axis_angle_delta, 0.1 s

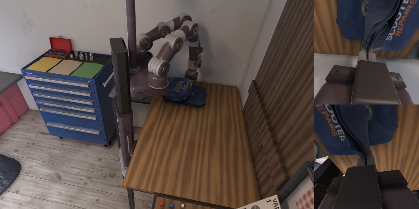R 383 16 980, -1 1 -100, 84 -54 -1, 8. L 498 192 981, -1 1 -100, -84 54 1, 8. Base. Camera -243 -1175 1865, 23 74 -64, 96 -27 3

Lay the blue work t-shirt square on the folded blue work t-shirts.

right position: 0.8 -0.6 -1.1; rotation: 0.73 0.68 0.00 1.0; gripper: 0.0
left position: 0.7 -0.5 -1.1; rotation: 0.37 0.93 0.00 1.2; gripper: 0.5
base: 0.0 0.0 0.0
